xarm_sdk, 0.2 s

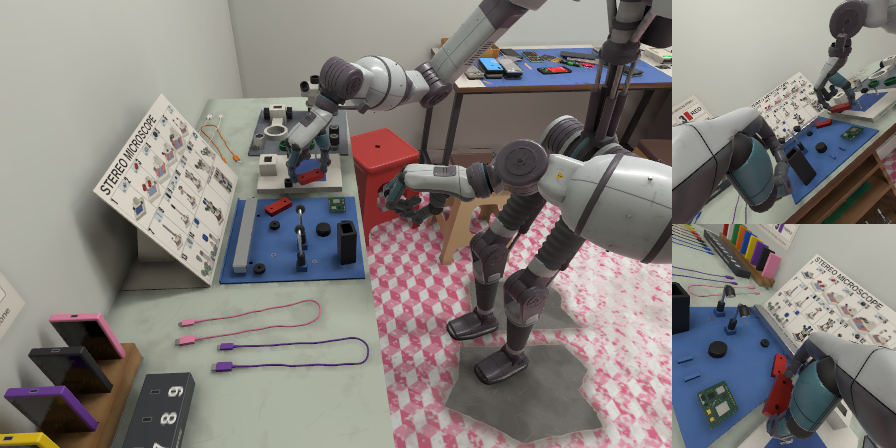R 665 -187 882, 2 1 -100, 97 23 2, 44, tips 21 11 153, 21 96 154, 9 55 79. L 555 122 946, 37 -21 -91, -78 45 -42, 0, tips 24 -48 133, 28 -65 136, 9 -55 85. Base. Camera 882 694 1478, -24 -72 -65, -95 32 -1
right.set_servo_cartesian([664.6, -187.3, 882.4, 179.0, -0.2, 103.4])
right.set_gripper_position(315)
right.move_thumb(21.2, 11.1, 153.3)
right.move_index(21.5, 95.9, 154.5)
right.move_middle(8.7, 55.3, 79.0)
left.set_servo_cartesian([554.7, 122.4, 946.5, -154.9, -0.1, -120.1])
left.set_gripper_position(0)
left.move_thumb(24.1, -47.9, 132.8)
left.move_index(27.8, -64.7, 135.7)
left.move_middle(8.9, -54.7, 85.2)
base.move(0.0, 0.0, 0.0)

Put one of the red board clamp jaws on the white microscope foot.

right.set_servo_cartesian([660.6, -208.2, 890.1, 179.0, -0.2, 93.9])
right.set_gripper_position(209)
right.move_thumb(22.2, 27.3, 152.3)
right.move_index(23.0, 82.6, 152.8)
right.move_middle(8.7, 54.8, 79.7)
left.set_servo_cartesian([554.7, 122.1, 946.5, -154.9, 0.0, -120.1])
left.move_thumb(24.3, -49.9, 132.3)
left.move_index(27.8, -63.2, 134.9)
left.move_middle(8.9, -54.9, 84.9)
base.move(0.0, 0.2, 0.0)
